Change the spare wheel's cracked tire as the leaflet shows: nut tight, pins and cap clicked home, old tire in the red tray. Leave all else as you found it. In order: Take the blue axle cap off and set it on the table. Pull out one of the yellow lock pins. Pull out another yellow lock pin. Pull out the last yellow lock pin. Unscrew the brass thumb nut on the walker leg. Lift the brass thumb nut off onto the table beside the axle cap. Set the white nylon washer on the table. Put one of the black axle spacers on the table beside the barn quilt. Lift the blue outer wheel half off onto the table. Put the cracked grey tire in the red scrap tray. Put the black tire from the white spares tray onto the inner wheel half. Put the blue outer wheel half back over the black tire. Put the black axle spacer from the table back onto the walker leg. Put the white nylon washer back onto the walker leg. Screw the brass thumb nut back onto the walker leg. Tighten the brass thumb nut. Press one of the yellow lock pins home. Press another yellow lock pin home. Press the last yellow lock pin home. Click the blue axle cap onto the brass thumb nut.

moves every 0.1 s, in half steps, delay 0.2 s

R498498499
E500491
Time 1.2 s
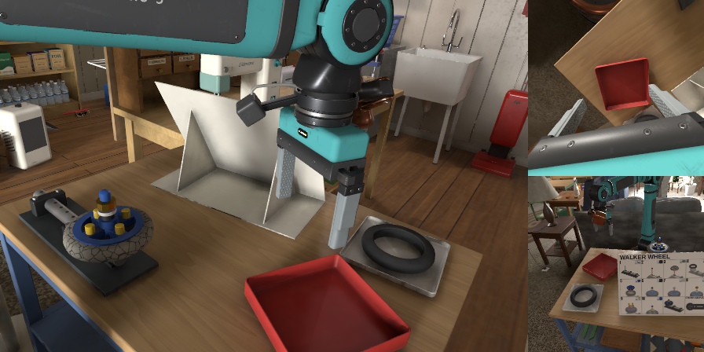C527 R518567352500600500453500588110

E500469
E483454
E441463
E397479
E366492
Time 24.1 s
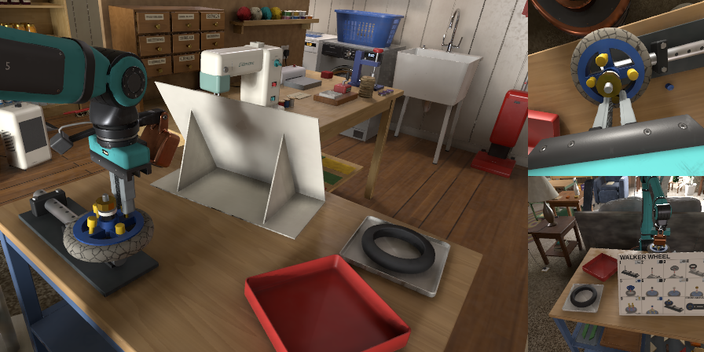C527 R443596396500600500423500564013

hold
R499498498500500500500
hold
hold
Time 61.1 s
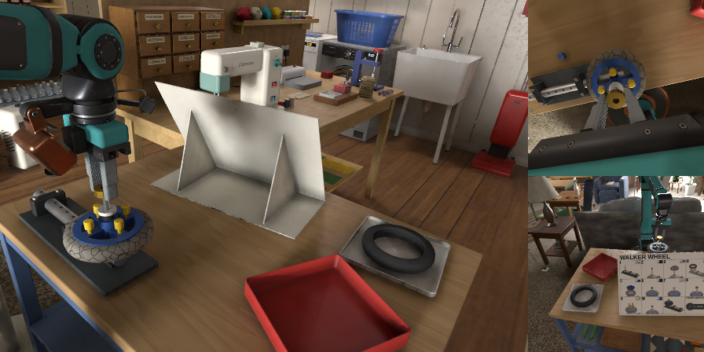C527 R438583390500600500576500435031

R504508566500624500500
R505524570500630500500
R506534572501634498500
R507544572502636498500
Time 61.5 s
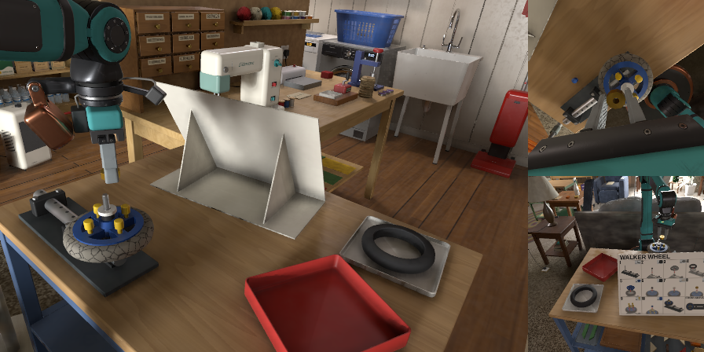C527 R439581399500600500525500403031

R507554572502638498500
R507568570502638500500
R505582571502636499500
R505602566502626499500
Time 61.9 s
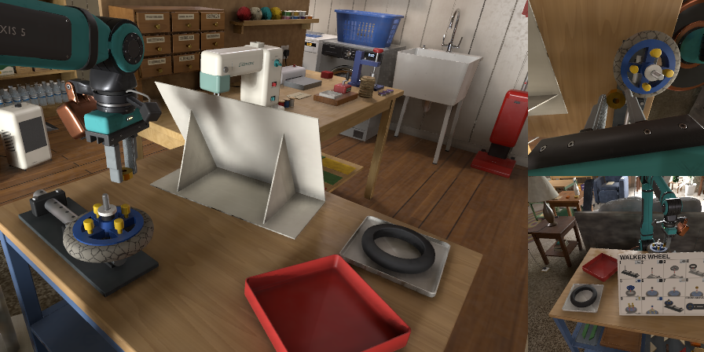C527 R440589412500600499448499415031

R505618558501612499500
R503618541503582499500
R502608522503552499500
R500580508
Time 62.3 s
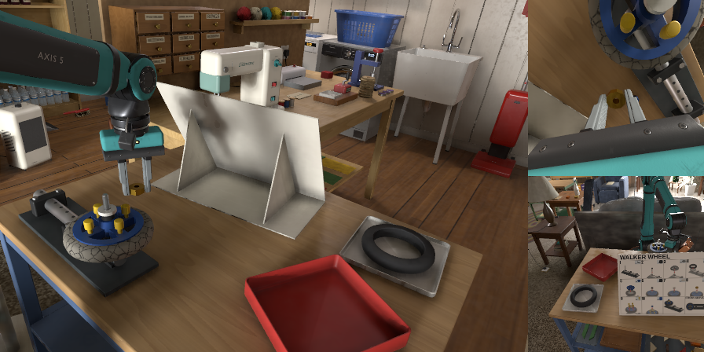C527 R441607423500600499405500470031

R500556500
R500534500
R500524498500502500500
hold
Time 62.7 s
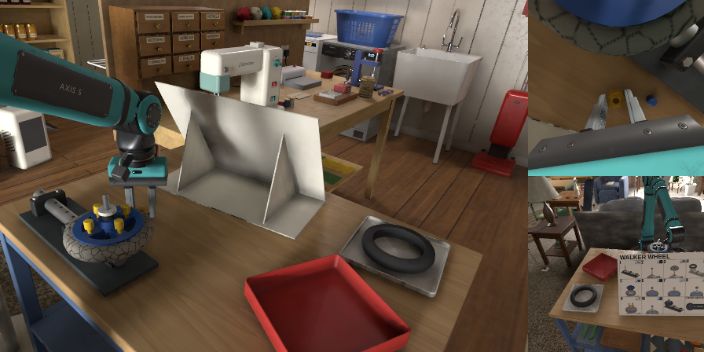C527 R441620425500600500401500485031

hold
R498500498
R498498498
hold
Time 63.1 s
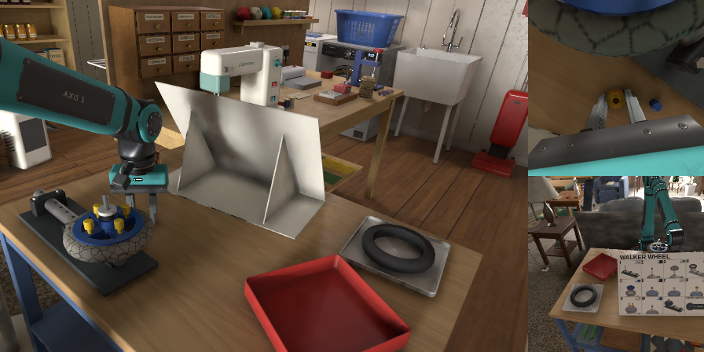C527 R441623426500600500401500486031

hold
hold
hold
R501496496
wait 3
R500498498500500500514
hold
hold
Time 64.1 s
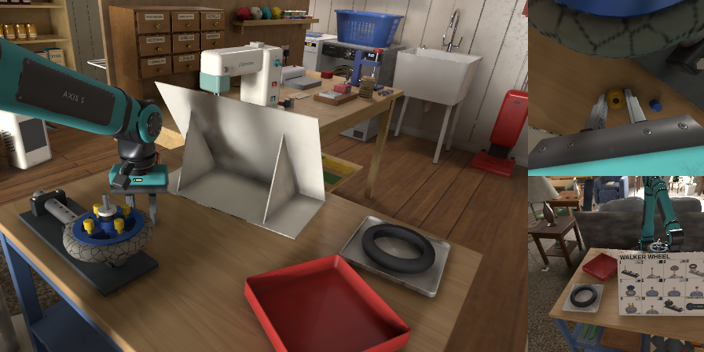C527 R442623425500600500401500486031

hold
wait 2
R498480498
R499458496
R498416486
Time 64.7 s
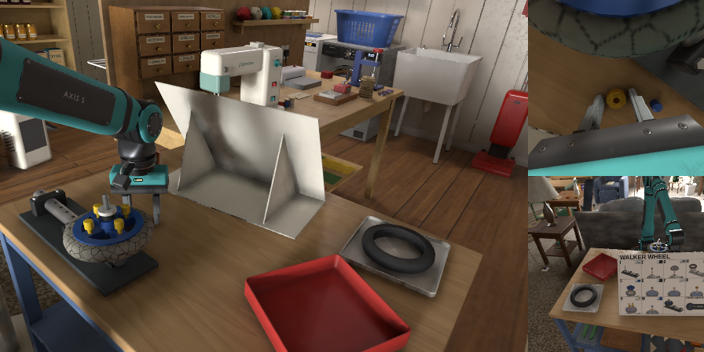C527 R442623425500600499401500486045

R496382471
R494360443
R492356416500502500500
R489366389
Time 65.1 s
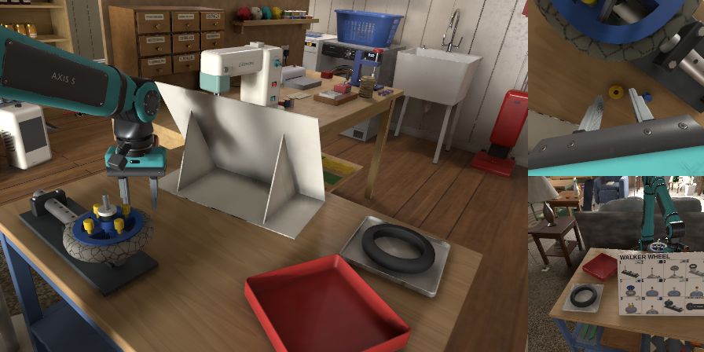C527 R441606422500600500401500486045

R487382375500504500500
R485410371
R487438379
R489470408
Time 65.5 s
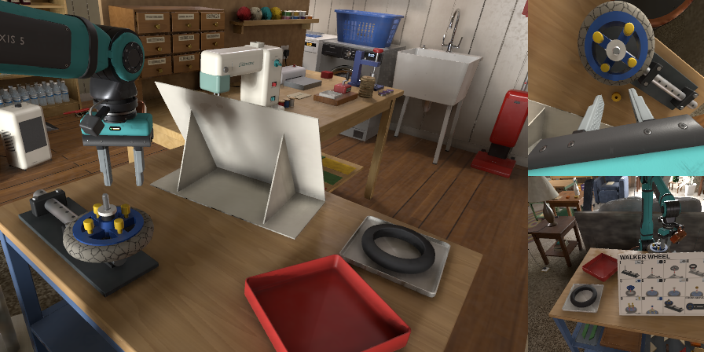C527 R439586402500600500401500488045

R493496439
R496508467
hold
hold
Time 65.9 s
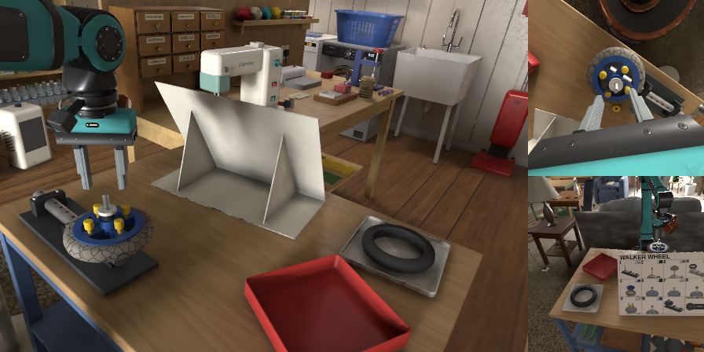C527 R438583390500600500401500488045

hold
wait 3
R498512500500502500500
R498528500
R498542498
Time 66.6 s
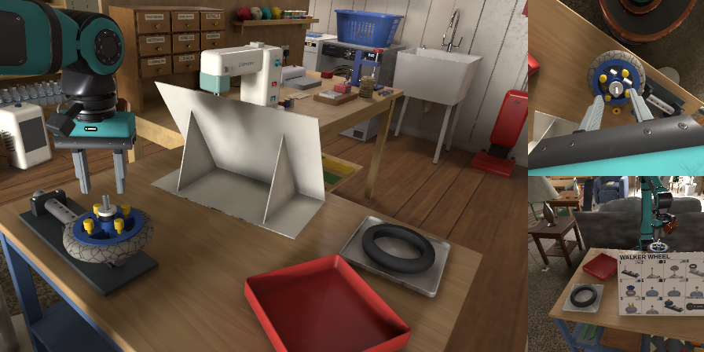C527 R438583389500600500401500488045

R498546498
R498540498
R498530498
hold
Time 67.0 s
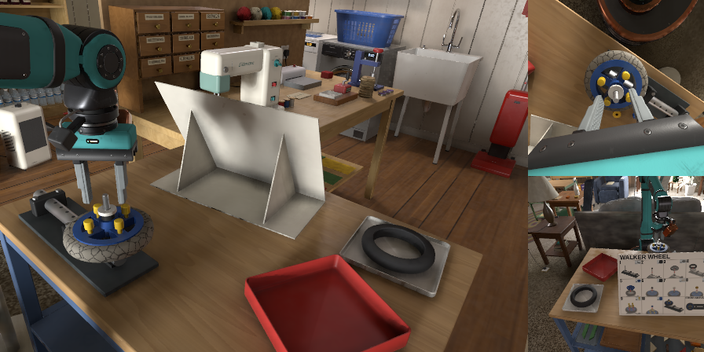C527 R438590389500600500401500489045

R500506498
hold
hold
R498498500
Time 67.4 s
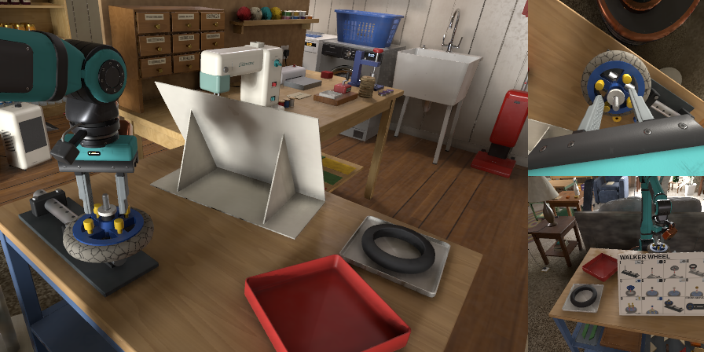C527 R438593389500600500401500489045

R498498500500500500460
R498498500500500500460
R498498498500500500468
hold
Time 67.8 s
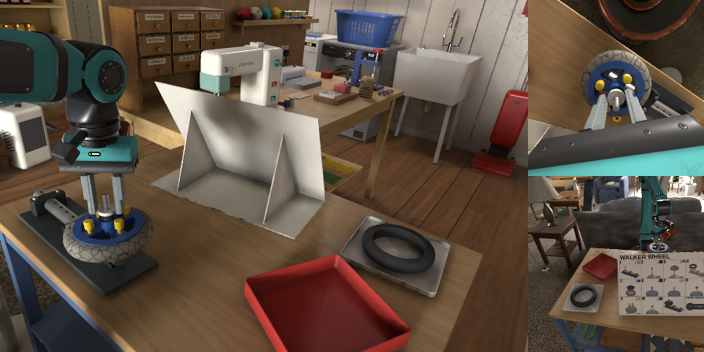C527 R438593390500600500401500489029

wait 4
R498488500
R498474500
R498458498
R500448498
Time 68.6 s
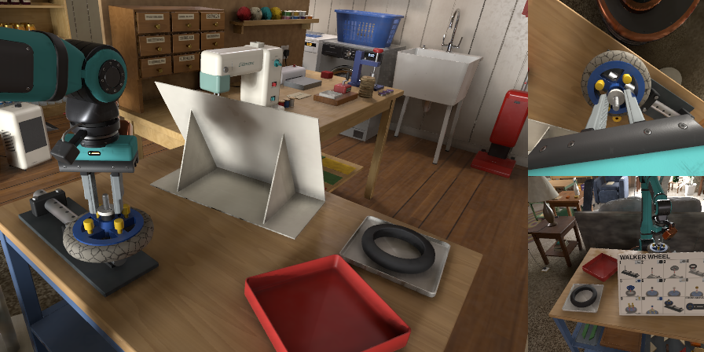C527 R438592390500600500401500489029

R500440498
R502442502500498500500
R520456522500490500500
R543478543500478500500
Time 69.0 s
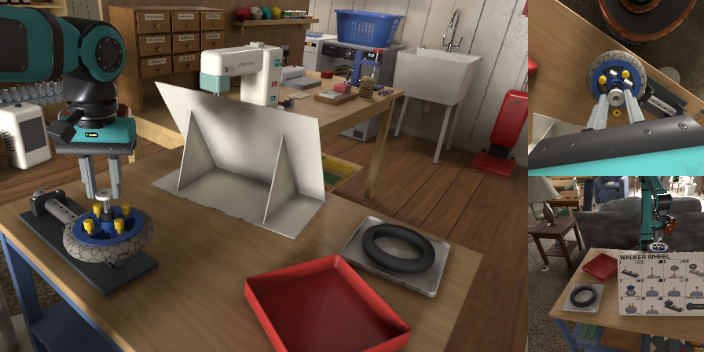C527 R438583389500600500401500488029

R566516567500466500500
R578552580500460500500
R580580583500458500500
R579596581501458498500
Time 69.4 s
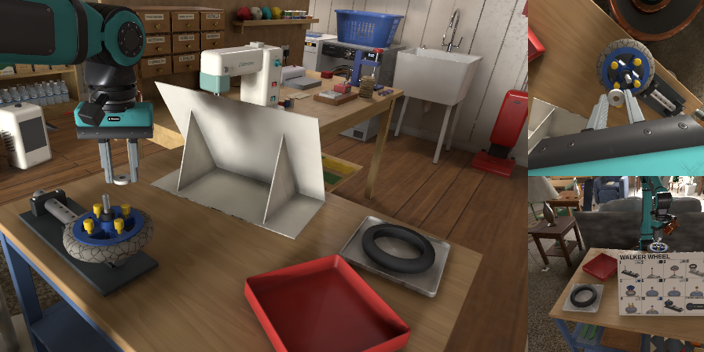C527 R446582397500600500403500475029

R575604575501460498500
R569610568503464499500
R558614558503470499500
R548610545503476499500
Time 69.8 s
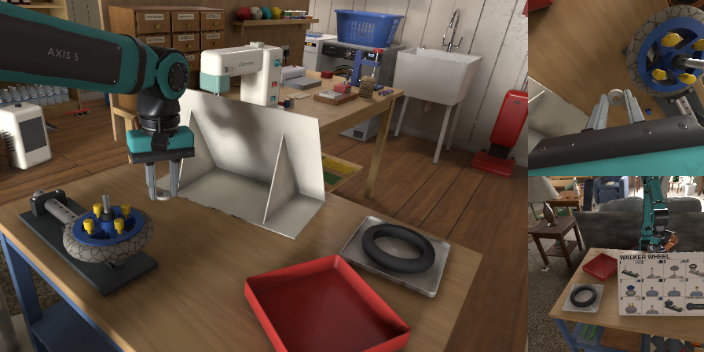C527 R460601412500600499413499451029

R530596531501484498500
R518578517501490498500
R508558506
R503540500
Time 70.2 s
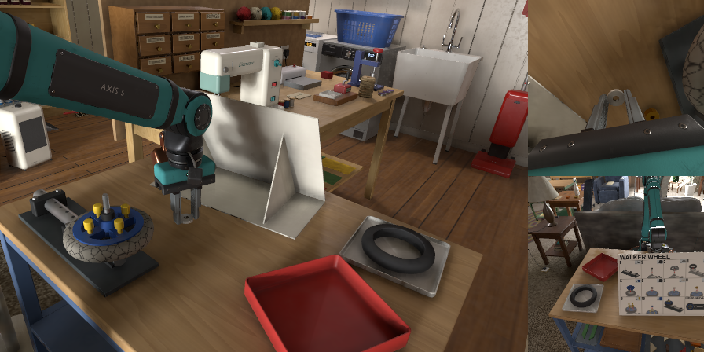C527 R467618419500600500419500441029

R500524497
hold
hold
hold
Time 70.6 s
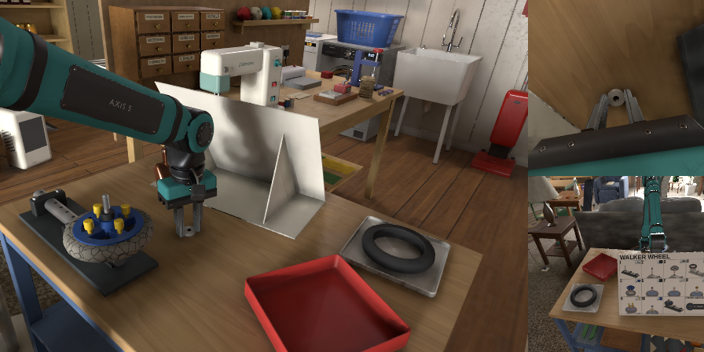C527 R467624419500600500420500441029

R498498499500500500515
hold
hold
hold
R501496498
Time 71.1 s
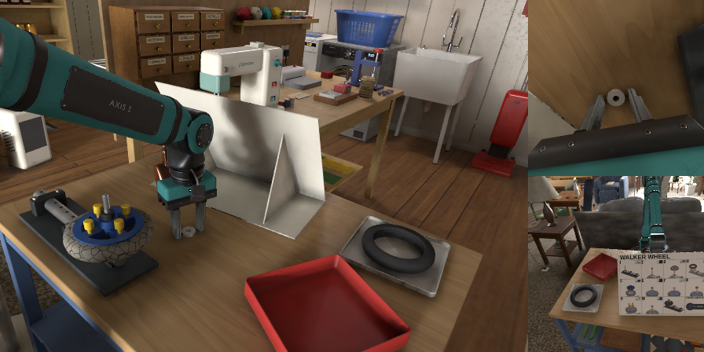C527 R467624419500600500420500441044

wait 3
R500480497500500500492
R498458496
R493420492500502500500
R485388484500506500500
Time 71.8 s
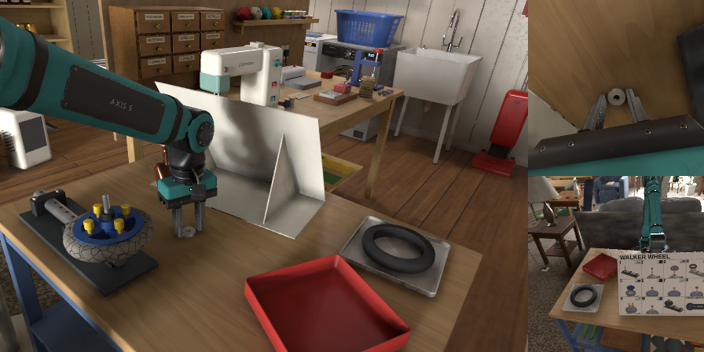C527 R468623419500600500420500441036

R470366470500514500500
R457360454500522500500
R439368436500532500500
R425382421500538500500
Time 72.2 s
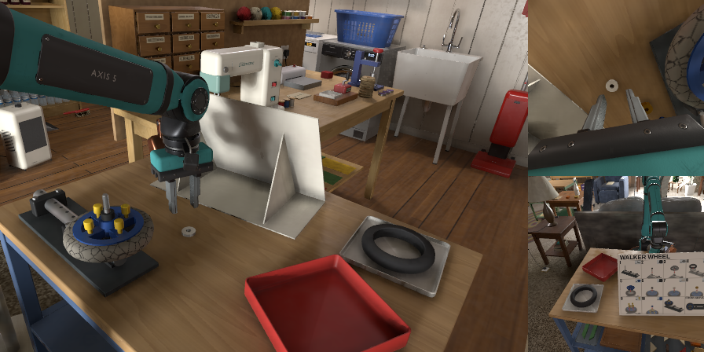C527 R464602416501600500416500446036

R412402408500544500500
R406424402500548500500
R410452406499546502500
R420476418499540502500
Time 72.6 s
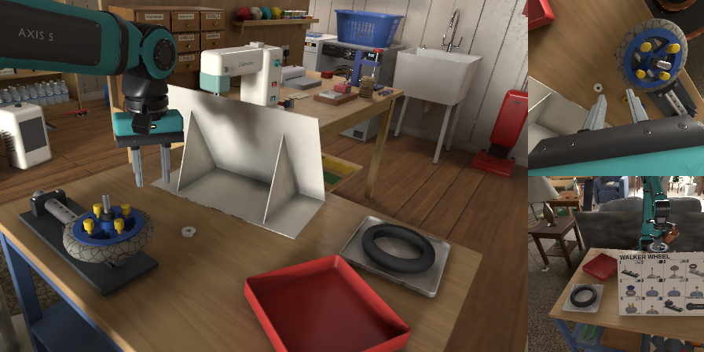C527 R450584402501600500405501468036

R441498441499530502500
R463512462500518500500
R481512481500510500500
hold
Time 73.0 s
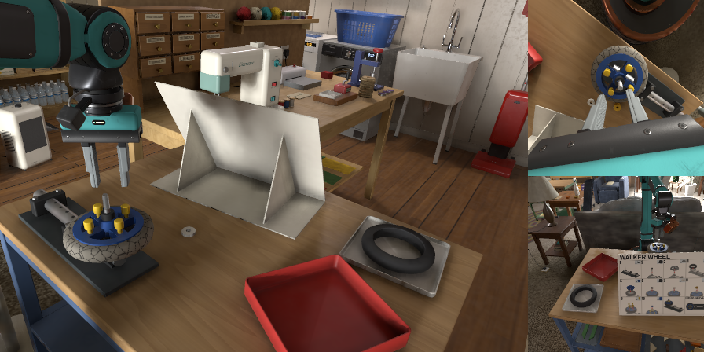C527 R439582390500600500401500487036

hold
R498500498
hold
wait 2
R498516500
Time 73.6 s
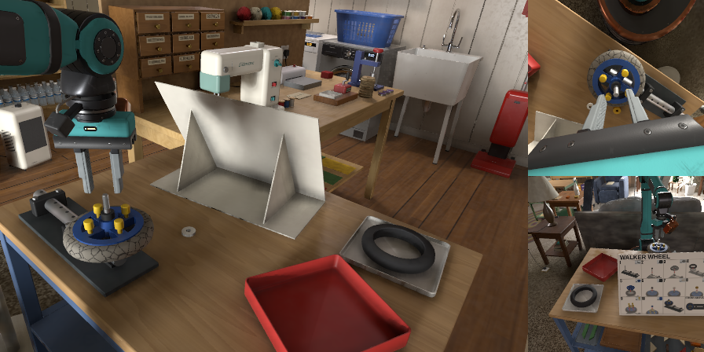C527 R438583389500600500401500489036

R498536500
R498554500
R498560498
R498552498
R500538498
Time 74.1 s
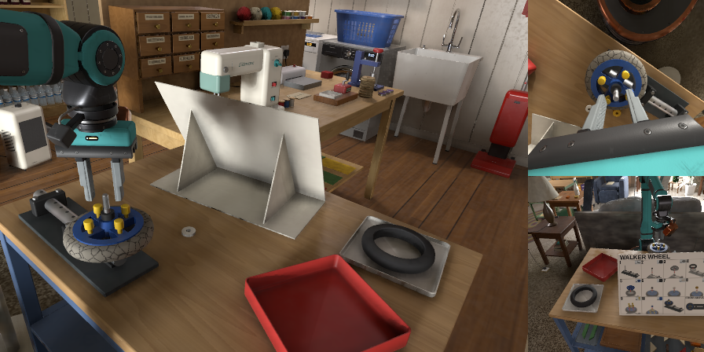C527 R438589390500600500401500489036

R498520498
hold
hold
hold
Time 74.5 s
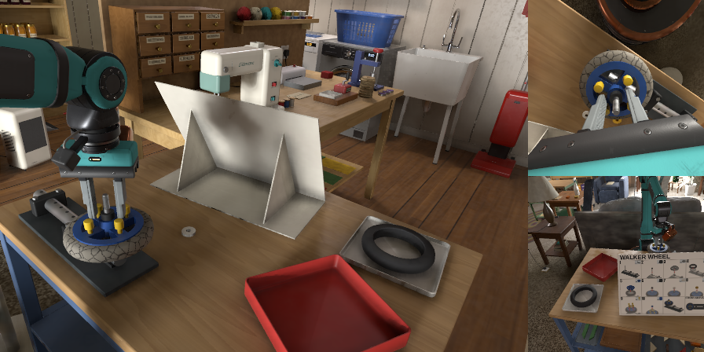C527 R438596389500600500401500489036

R500498500500500500464
hold
hold
R498498498
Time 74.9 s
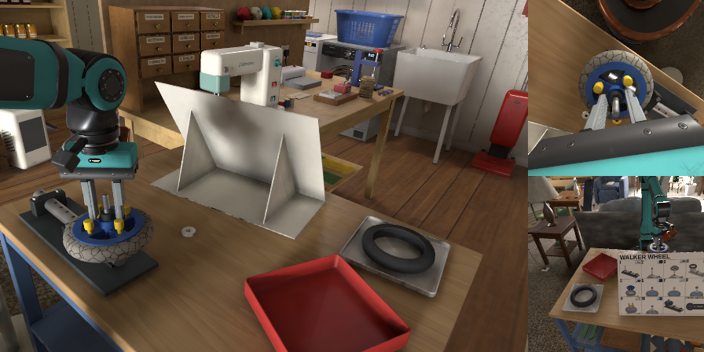C527 R438596390500600500401500489021

hold
hold
R498486498
R498472498
R498454500
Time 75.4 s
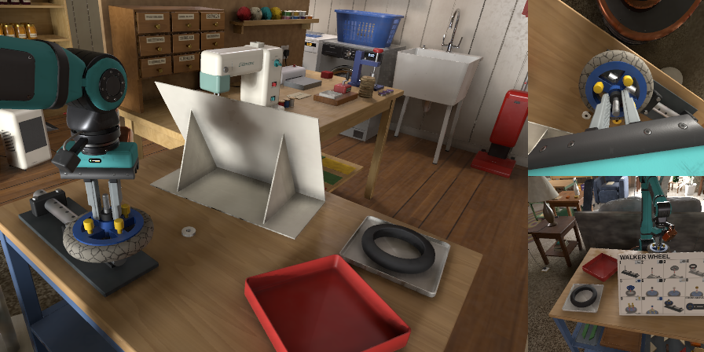C527 R438596389500600500401500489021

R500442500
R500434498
R504434496
R528452483
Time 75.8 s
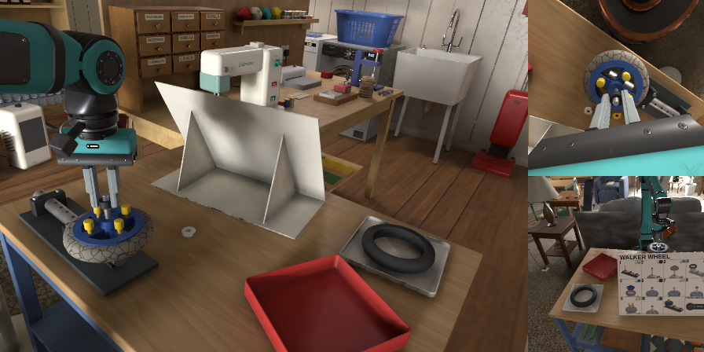C527 R438587390500600500401500489021

R562476471
R592512456
R610542450
R613570446
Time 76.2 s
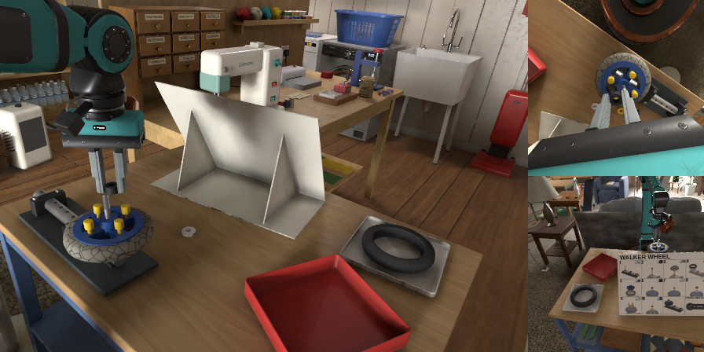C527 R446582386500600500401500489021

R608588448
R598604453
R587616459
R568620467
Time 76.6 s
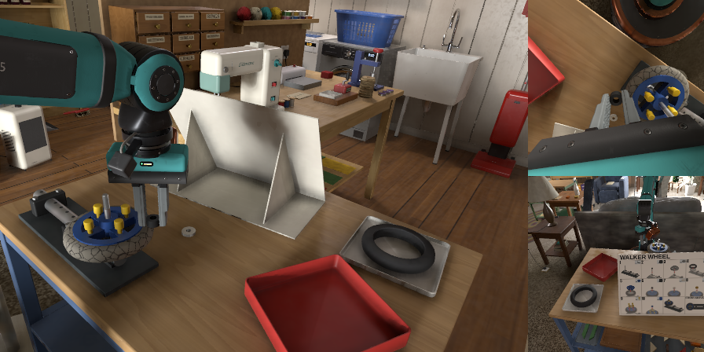C527 R465596378499600500401499489021

R549618475
R528602483
R515582490
R505556494
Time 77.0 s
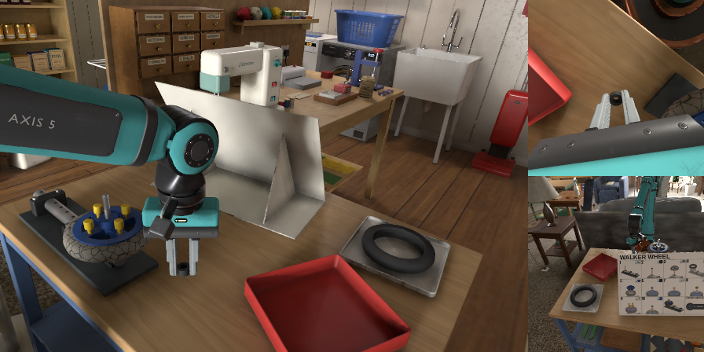C527 R474613373500600500401500489021

R500536498
hold
hold
hold
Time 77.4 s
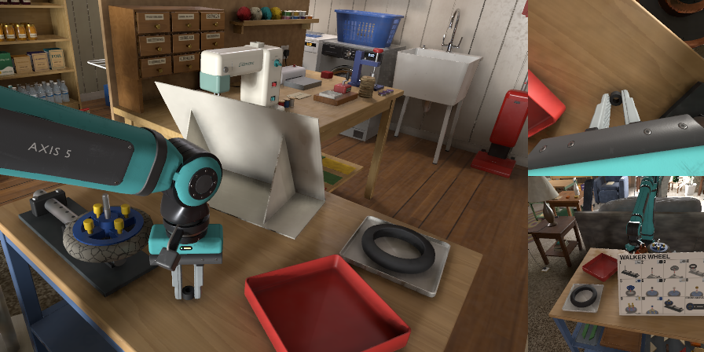C527 R475623373500600500401500489021

hold
R500498498500500500515
hold
hold
hold
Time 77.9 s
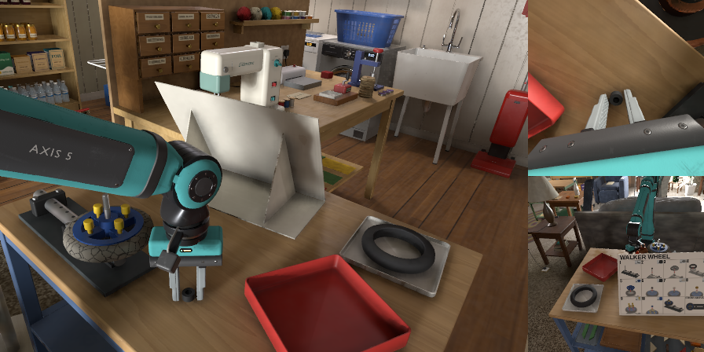C527 R475623373500600500401500489036

R498498500
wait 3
R498484498
R498464500500500500509
R494424501
R485390504
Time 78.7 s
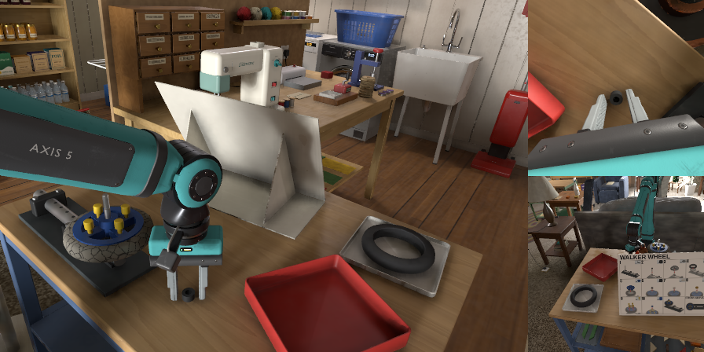C527 R475622373500600500401500489036

R468366513
R447358520
R424366532
R405378542
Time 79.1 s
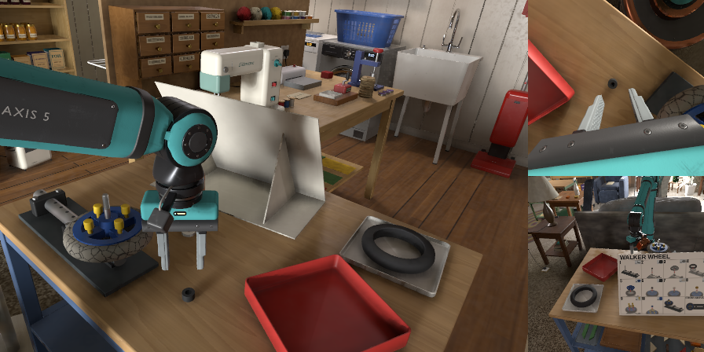C527 R471602375501600500401501489045

R386402550
R375424554
R379452553
R392478546
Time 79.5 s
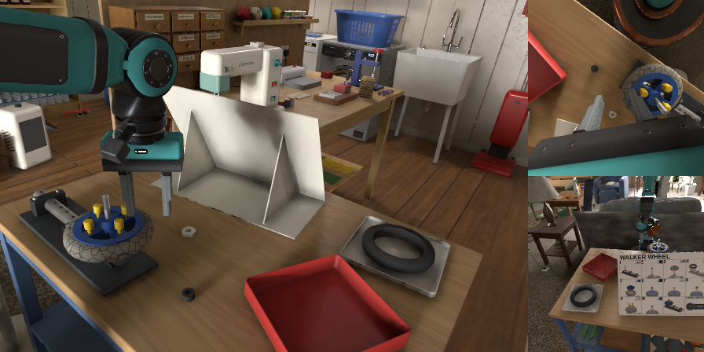C527 R454584382501600500401501489045

R422500533
R449514520
R475514509
hold
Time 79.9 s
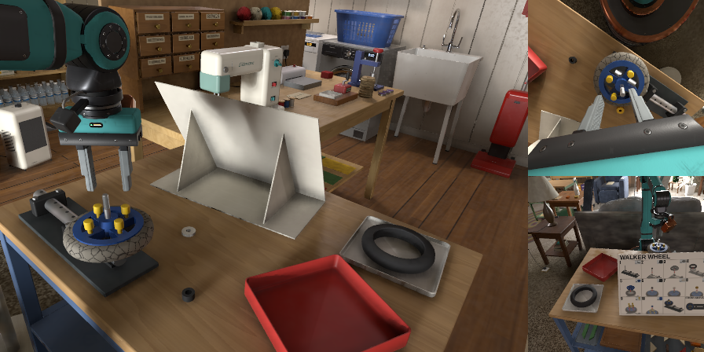C527 R439582389501600500401501489045

hold
hold
hold
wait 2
R498500500
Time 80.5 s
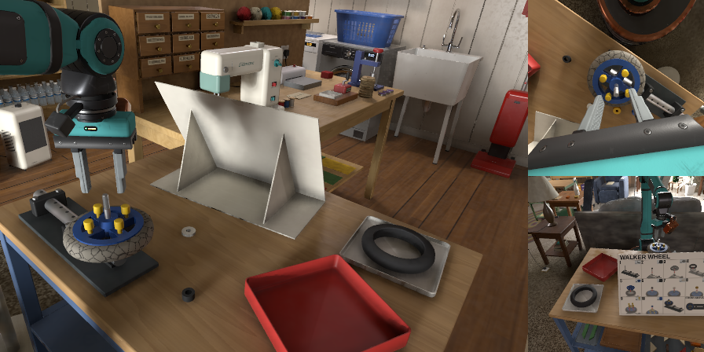C527 R438583389500600500401500489045

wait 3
R498512500
R498528500
R498550500
R498564498
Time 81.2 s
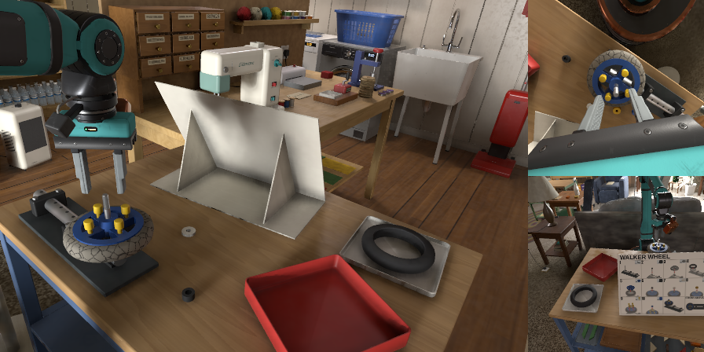C527 R438584390500600500401500489045

R498564498
R498556498
R498540498
R498526498
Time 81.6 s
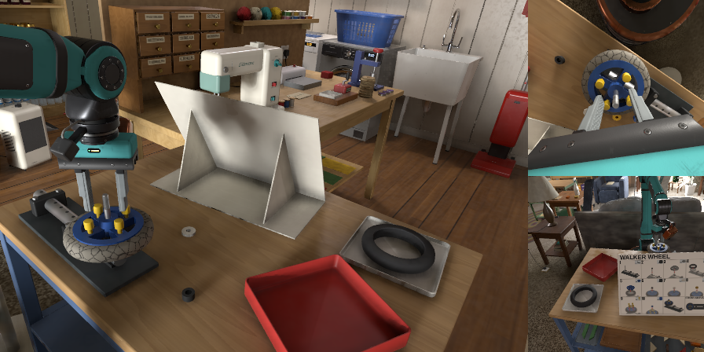C527 R438595390500600500401500489045

R498514498
hold
hold
hold
